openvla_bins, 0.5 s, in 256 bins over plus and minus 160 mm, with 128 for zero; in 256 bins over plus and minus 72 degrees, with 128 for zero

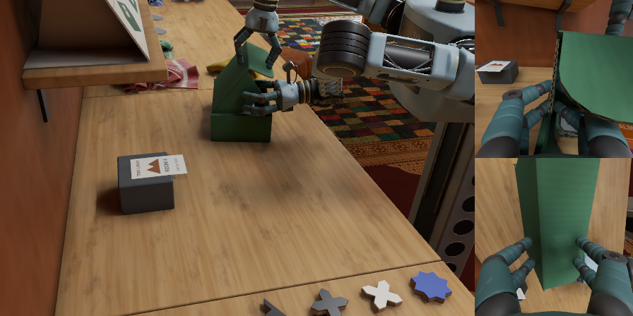R 45 -259 1157, -16 84 52, 99 12 11, 62, tips 19 -38 131, 19 40 132, -19 39 131, -19 -38 131. L 22 -151 1134, -99 13 -3, -11 -59 80, 0, tips 19 7 129, 19 -7 127, -19 -9 130, -19 5 127. Base. Camera 1396, 3 -85 -53

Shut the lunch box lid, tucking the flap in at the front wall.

128 128 128 128 128 128 139 128 128 128 128 127 128 128 128 128 128 128 128 128 128 128 128 128 128 18 128 134 129 128 119 131 128 119 130 128 137 131 128 128 128
